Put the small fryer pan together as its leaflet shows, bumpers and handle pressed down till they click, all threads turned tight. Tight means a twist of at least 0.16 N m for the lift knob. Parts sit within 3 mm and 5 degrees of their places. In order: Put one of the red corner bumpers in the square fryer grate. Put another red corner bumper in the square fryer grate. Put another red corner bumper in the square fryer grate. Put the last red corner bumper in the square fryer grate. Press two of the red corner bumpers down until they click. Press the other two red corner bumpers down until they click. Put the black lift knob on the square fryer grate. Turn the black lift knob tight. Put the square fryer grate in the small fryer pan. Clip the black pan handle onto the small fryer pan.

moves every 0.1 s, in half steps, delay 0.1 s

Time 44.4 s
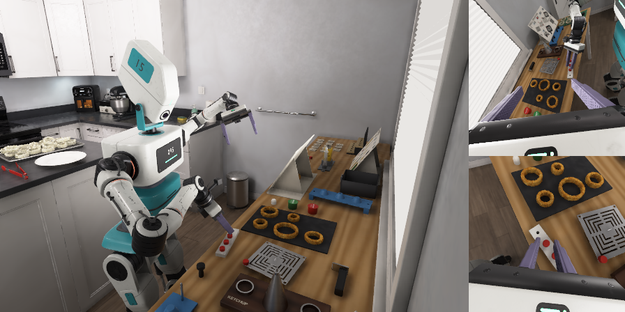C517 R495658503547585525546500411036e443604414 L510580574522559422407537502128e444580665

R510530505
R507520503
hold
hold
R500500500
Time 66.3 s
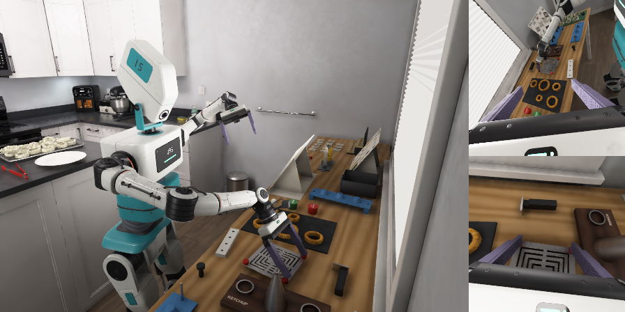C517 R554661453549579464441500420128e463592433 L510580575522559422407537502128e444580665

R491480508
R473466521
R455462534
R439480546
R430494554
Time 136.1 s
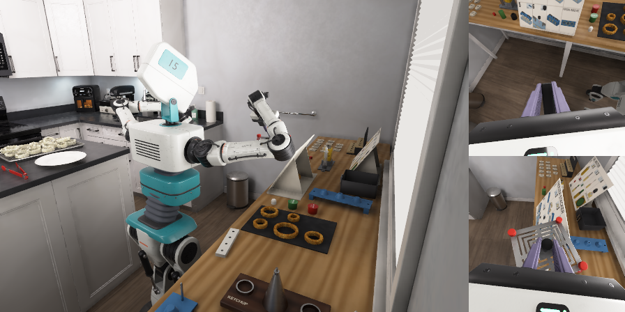C517 R552583598539575554581500441028e543567497 L453613671557582497495500400025e340557664

B510500497
B510500496
B510500496
B511500497
B511500497
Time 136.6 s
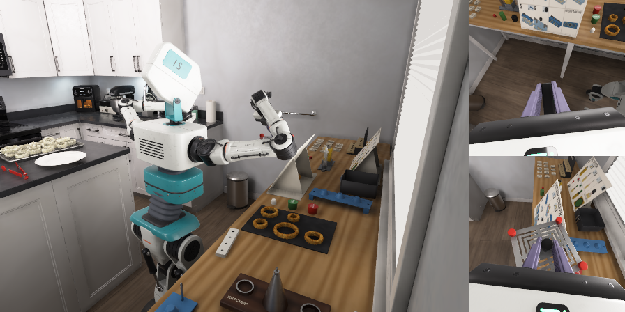C517 R556583600540575553580500440028e546567500 L458613675557582496494500400025e344557669

B511500496
B510500496
B510500497
B510500497
B509500497
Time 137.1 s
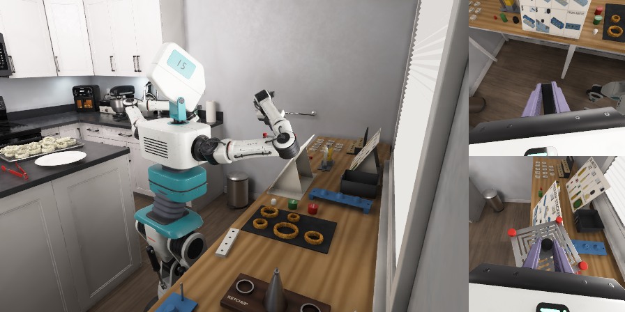C517 R560583603541575553579500439028e549567503 L463613679557582495492500400025e349557674

B509500497
B508500497
B508500498
B507500498
B506500498
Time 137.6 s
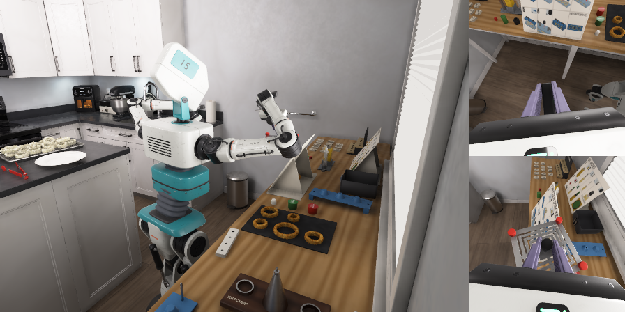C517 R564583605541575552578500438028e551567505 L467613682557582495491500400025e354557679

B505500498
B504500499
B503500499
hold
hold
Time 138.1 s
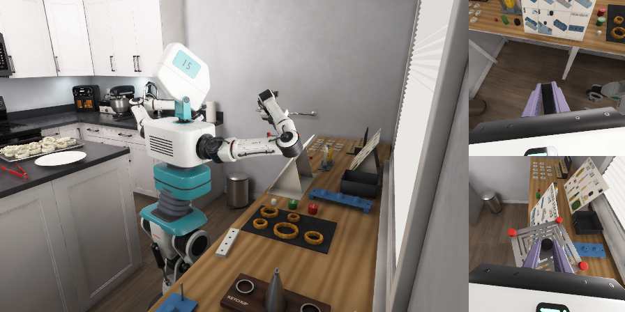C517 R565583606542575552578500437028e552567506 L470613684557582494491500400025e356557681

B501500500
hold
hold
B501500499
hold
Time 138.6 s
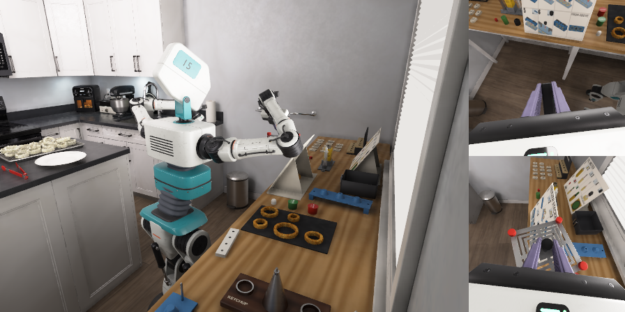C517 R565583606542575552578500437028e552567506 L470613684557582494491500400025e356557682

B502500499
B503500500
B503500499
B503500499
B503500499
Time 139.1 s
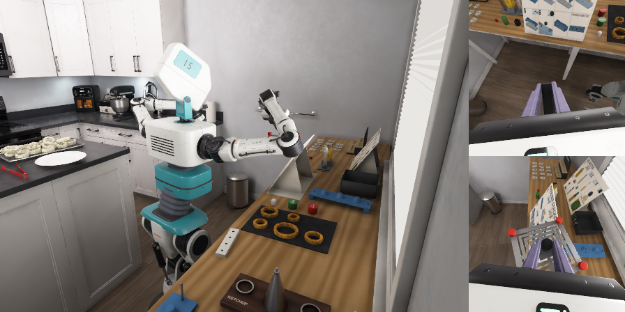C517 R566583607542575552578500437028e553567507 L471613685557582494490500400025e357557683

B503500499
B503500499
B504500499
B505500499
B505500498
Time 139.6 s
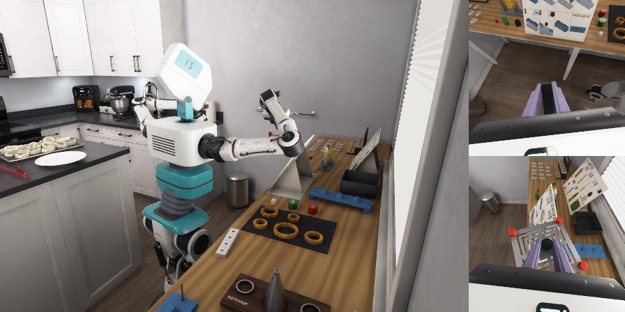C517 R568583608542575552578500437028e554567508 L473613686557582494490500400025e359557684

B504500498
B504500498
B505500499
B506500499
B505500498
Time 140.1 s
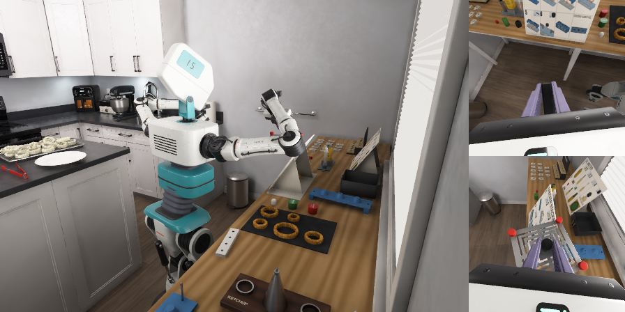C517 R570583609542575551577500436028e555567509 L475613688557582494490500401025e361557687

B505500498
B505500498
B506500498
B506500498
B505500498
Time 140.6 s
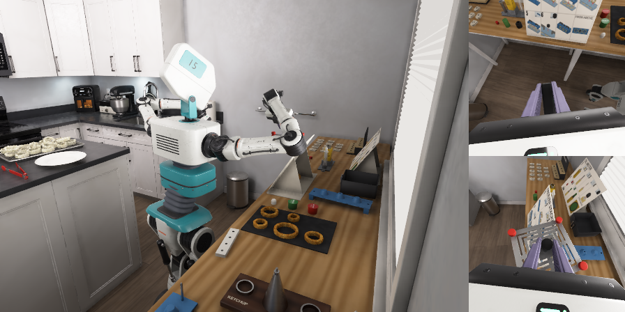C517 R572583610543575551577500436028e557567510 L478613690557582493489500401025e364557689

B505500498
B505500499
B505500499
B505500498
B505500498
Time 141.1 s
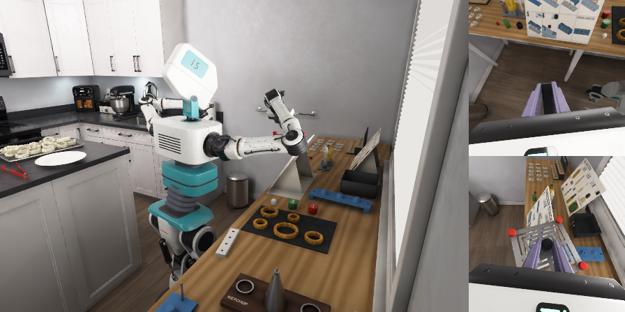C517 R574583611543575551576500435028e558567512 L480613691557582493488500401025e367557692

B505500498
B505500499
B505500499
B504500499
B504500498
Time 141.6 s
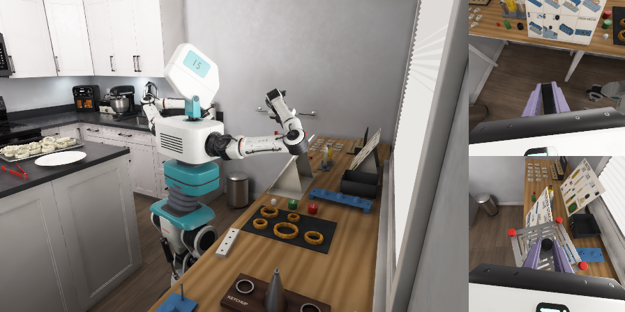C517 R576583613543575550576500435028e560567513 L483613693557582493488500401025e369557694

B504500498
B503500499
B503500499
B503500499
B503500499
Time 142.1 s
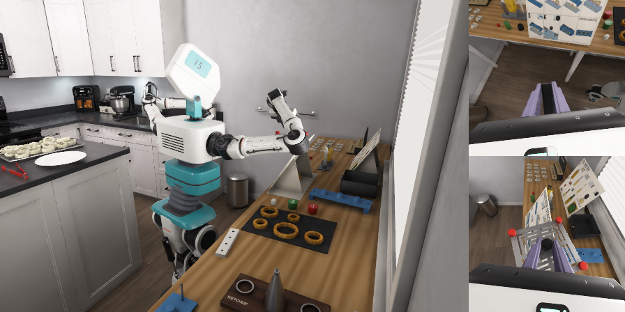C517 R577583613544575550576500434028e561567514 L485613694557582492487500401025e371557696

hold
B502500500
hold
hold
hold
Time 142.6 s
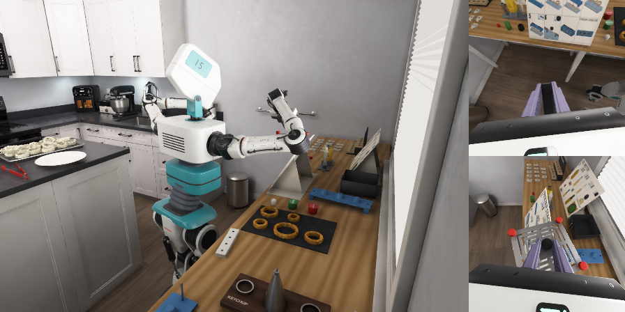C517 R578583614544575550575500434028e561567515 L486613695557582492487500401025e372557697

B501500499
B506500498
B519500494
B533499489
B542499486
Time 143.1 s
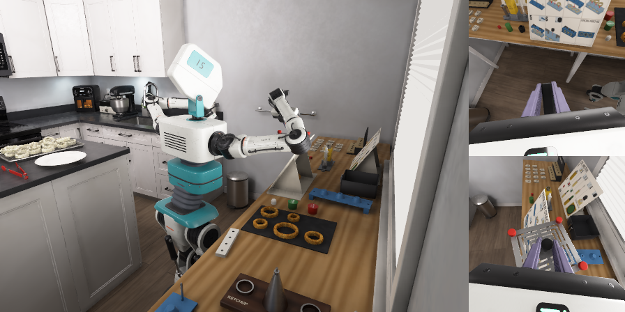C517 R581582615545574550575500433028e563567516 L490612698557582492486500401025e375557700

B542500487
B532500490
B515500495
hold
hold
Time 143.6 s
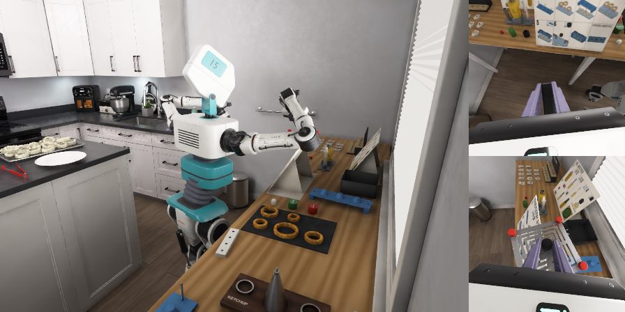C517 R595583623546575548572500431028e573567524 L506613708556582489482499402025e393557716

B500500499
B503500499
B505500499
B506500498
B506500498
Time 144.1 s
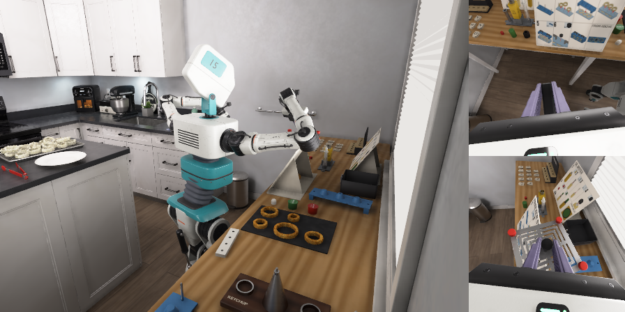C517 R595583623546575548572500431028e573567524 L507613708556582489482500402025e393557716

B506500498
B507500498
B508500497
B509500497
B509500497
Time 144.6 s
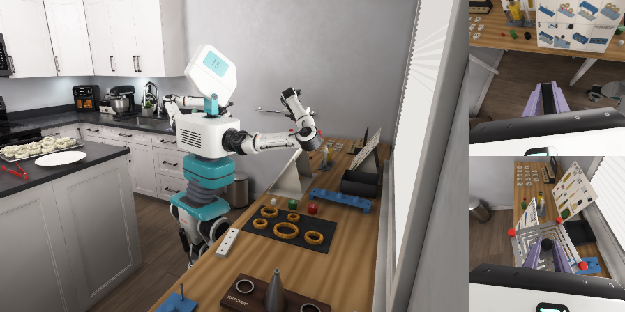C517 R598583624547575547571500430028e575567526 L511613711556582489481500402025e397557719

B510500497
B510500497
B510500497
B510500496
B511500496
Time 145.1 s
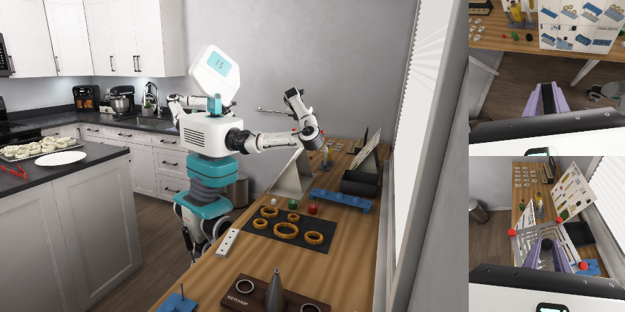C517 R602583626547575547571500429028e578567528 L516613714556582488480500402025e402557724

B511500497
B511500497
B510500496
B510500496
B510500497
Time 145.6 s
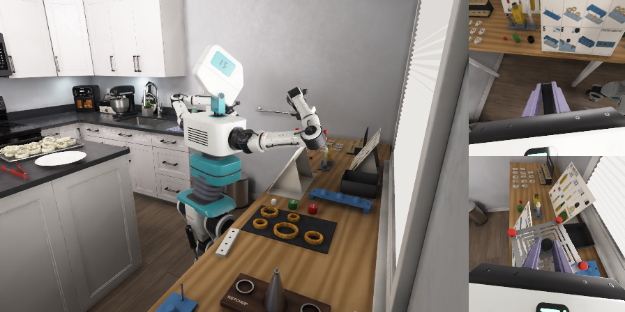C517 R607583628548575546570500428028e581567530 L522613717556582487478500402025e408557729

B510500497
B510500497
B509500497
B508500497
B508500497
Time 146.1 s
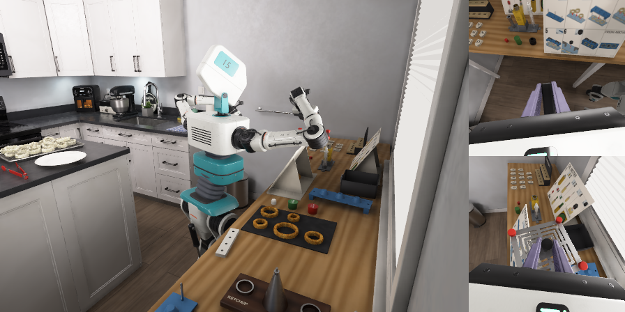C517 R611583630548575546569500427028e584567533 L527613720556582487477500403025e414557733

B508500498
B507500498
B505500498
B504500498
B504500499
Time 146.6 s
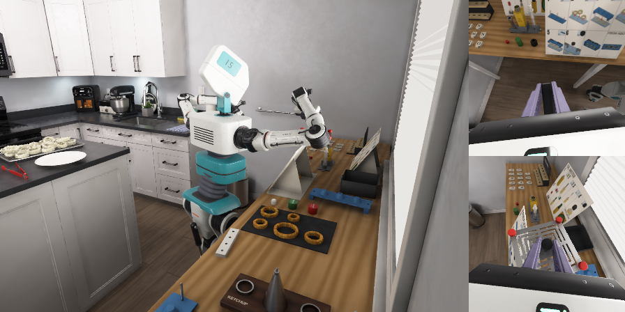C517 R614583631549575545568500427028e586567534 L530613722555582486476500403025e418557736

B503500499
B502500499
hold
hold
hold
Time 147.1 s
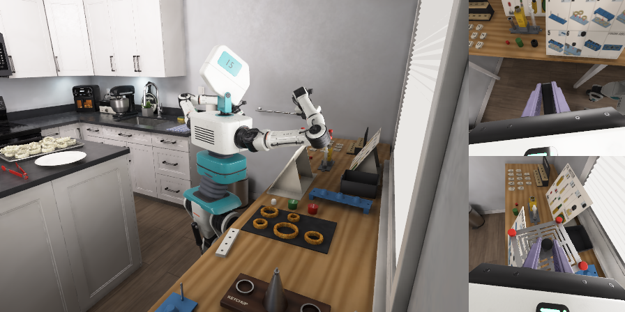C517 R615583631549575545568500427028e587567535 L532613722555582486476500403025e419557737

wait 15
R511500491
R525502480500502500500
R548504467500504500500
R564506455500506500500
R573508447500506500500
R575514446502508499500
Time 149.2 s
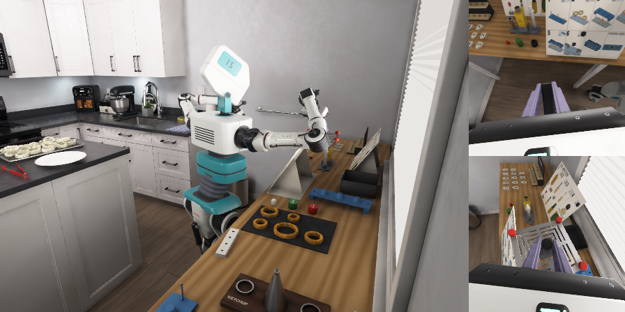C517 R624584625550575544566500425028e585572531 L532613722555582486476500403025e419557737

R571528448501508497500
R565544454499506498500
R559556458500506500500
R553566461500506500500
R551570460
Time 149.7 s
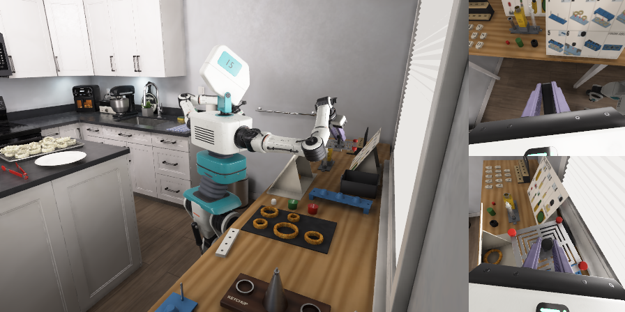C517 R642592613552575541562500421028e580579524 L532613722555582486476500403025e419557737

R550570463500504500500
R550572463500506500500
R548572464500506500500
R541570468
R534568475500504500500
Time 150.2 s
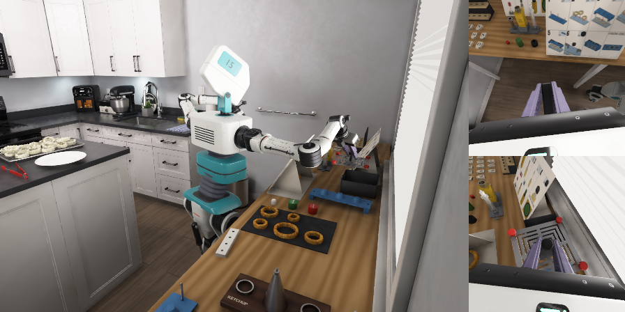C517 R658614602554575538558500418028e576583519 L532613722555582486476500403025e419557737

R523566484
R515560491
R510546494
R505528497
hold
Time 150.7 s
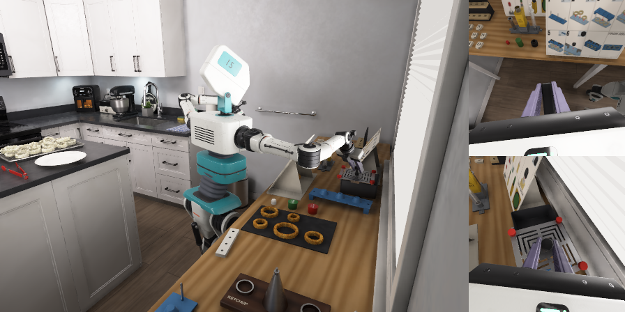C517 R664631597555575538556500417028e575584518 L532613722555582486476500403025e419557737

R500500500
hold
hold
R505498509
R512498521
R524500537
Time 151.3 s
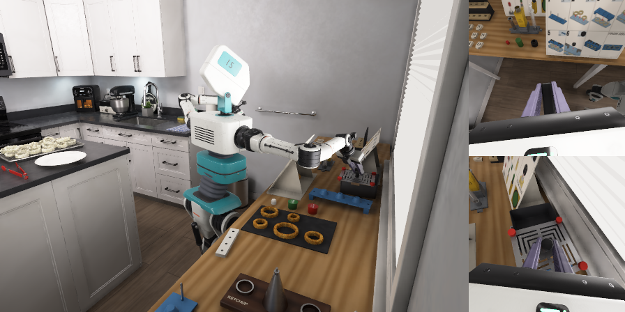C517 R665633598555575538556500417028e575584519 L532613722555582486476500403025e419557737

R534500549
R539500558
R541500560
R541500560
R539502558
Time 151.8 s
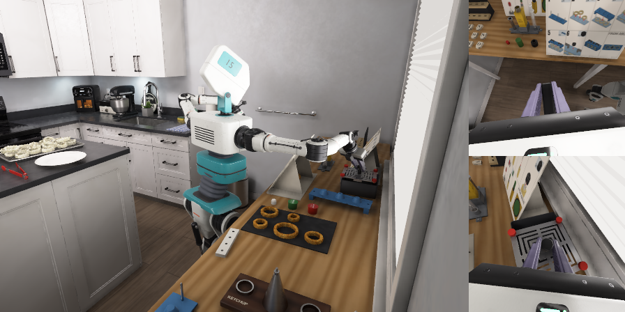C517 R674634611554575537557500418028e586581531 L532613722555582486476500403025e419557737

R533510548501500497500
R522522533
R512530516
R503532505
R500524500
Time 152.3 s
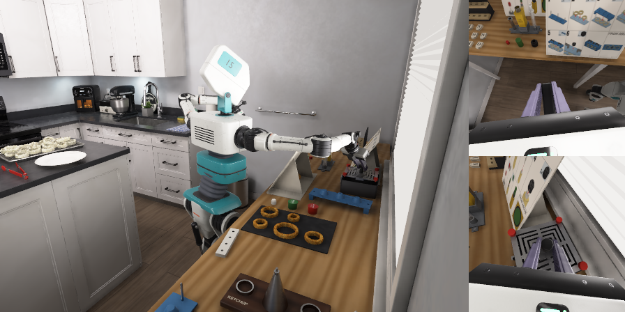C517 R682638623555575538557500418028e594582543 L532613722555582486476500403025e419557737

R499514498e500496504
hold
hold
hold
R500502500
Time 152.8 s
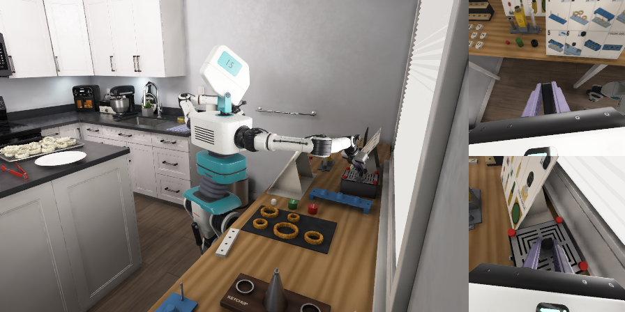C517 R682642623555575538557500417028e594582543 L532613722555582486476500403025e419557737

R499510498
R499524498
R499536498
R499548498
R500550500
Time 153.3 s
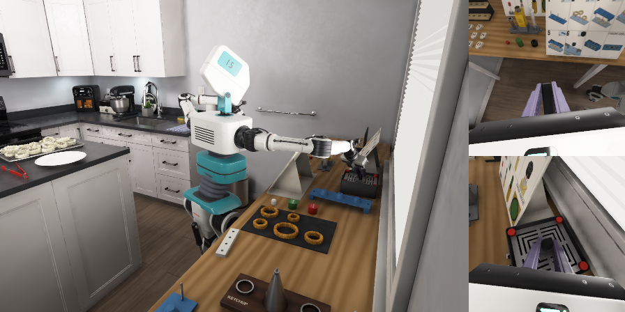C517 R682649622555574538557500418028e594583543 L532613722555582486476500403025e419557737

R498546501
R498536501
R499522498
R499512498500500500518
R500504500
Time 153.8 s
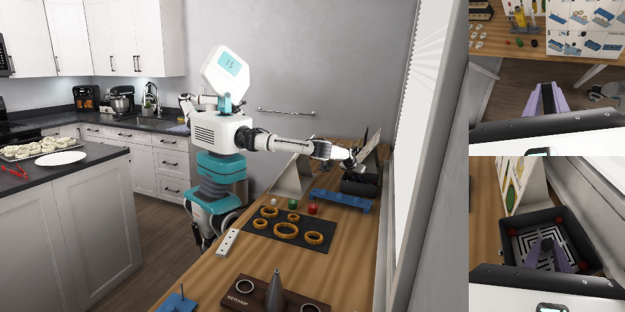C517 R682659622555574538557500417028e595586545 L532613722555582486476500403025e419557737

hold
hold
hold
hold
R499492498 L503496493501504497500
R499480498 L508494486501510495500
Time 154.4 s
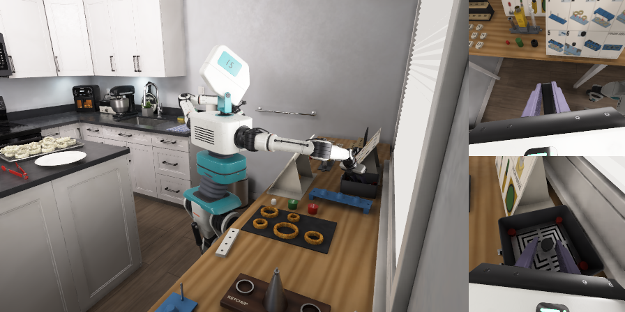C517 R682659622555574538557500418046e595586546 L532613722556582486476500403025e419557737

R500460500 L514488473501520490500
R500446500498500501500 L520484463503528486500
R498436501 L521482457504530484500
R494432501499498503500 L522480454503532482500
R481434504501498506500 L521480453503534482500
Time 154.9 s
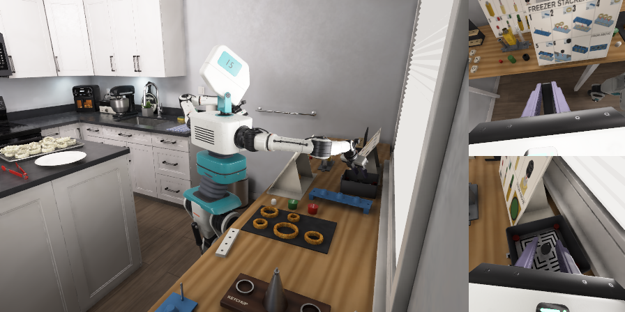C517 R681646622555575537557500418046e594583544 L536609713560576475456507411025e421559738

R467440511502498511500 L522480454503534482500
R454446513503496512500e495482491 L522480454501532483500
R447450516502496515500e495482491 L522480454501532483500
R442454516502496515500e497486495 L521480453503532482500
R440454517503496517500e498488497 L521480453503532482500
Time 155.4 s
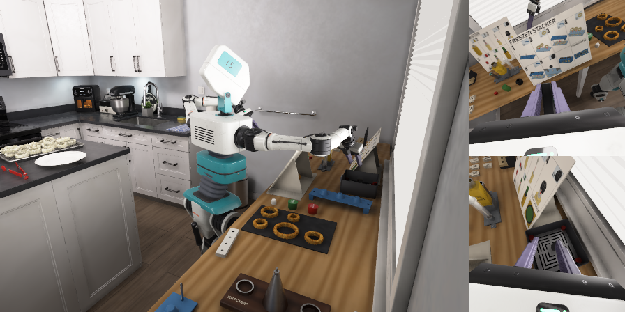C517 R670630626545580540559507419046e592579540 L542604700562566458432518429025e426561740

R442452516503496517500e495484496 L519482454503532482500
R441452519503494517500 L519482454503534482500e536510509
R441452519503494517500 L519480454503534482500e537506508
R440454520503496517500 L519480454503532482500e539504507
R439456515501496518500 L517482455503532482500e544510506
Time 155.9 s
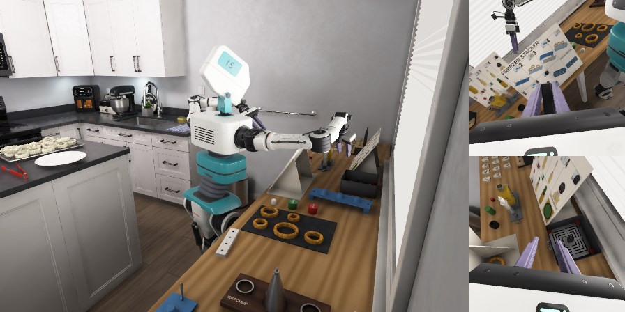C517 R654617630531584544560519422046e591575539 L548599688556558441418533454025e435562743

R440454517503494517500 L518480456503532482500e549520508
R439454518503494517500 L517482455503532482500e551524507
R439454518503496517500 L517482455503532482500e552530506
R439452518503496517500 L517482455503532482500e558532503
R440454517501494518500 L515482456503534482500e562526498
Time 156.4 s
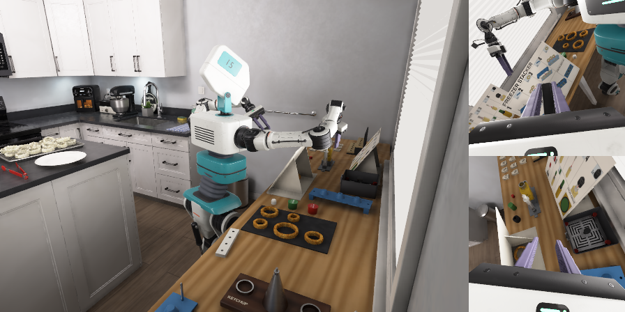C517 R637605635516586548560530425046e591571540 L553594675545552427415549481025e449567744

R439454515501494518500 L515482456503534482500e562530495
R439452515503496517500 L515482456501532483500e567528490
R439452518503496517500 L515484456501532483500
R439452518503494517500 L516484457503532482500e566516481
R439454518503494517500 L516484457505530481500e570522477
